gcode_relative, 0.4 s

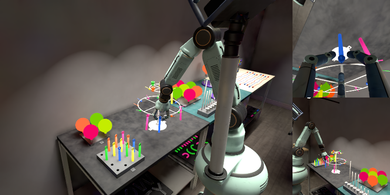R 406 9 952, 23 -16 -96, 95 23 19, 56, tips 0 -24 147, 22 12 146, -51 30 147. Base. Camera -279 831 1579, 64 -64 -42, -69 -72 4

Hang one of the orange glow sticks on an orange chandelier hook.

G91 G1 X-7.4 Y46.7 Z59.8 A0.5 B0.9 C-9.2 S56.3
